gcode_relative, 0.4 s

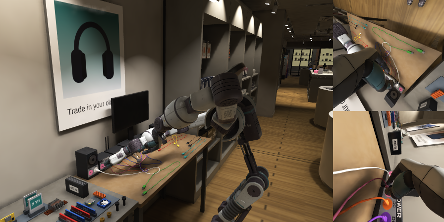R 794 452 57, 76 6 -65, 3 99 12, 0, tips 18 44 153, 25 71 155, 9 56 78. L 457 484 265, 75 37 -56, -1 84 54, 17, tips 21 -32 153, 23 -84 155, 9 -55 93. Base. Camera -321 1540 835, 49 -84 -24, -86 -50 1

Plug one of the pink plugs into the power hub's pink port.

T1 G91 G1 X3.9 Y-0.8 Z2.0 A0.0 B-0.1 C-1.4 S0.0
T2 G91 G1 X0.0 Y0.0 Z0.0 A0.0 B0.0 C0.0 S16.7
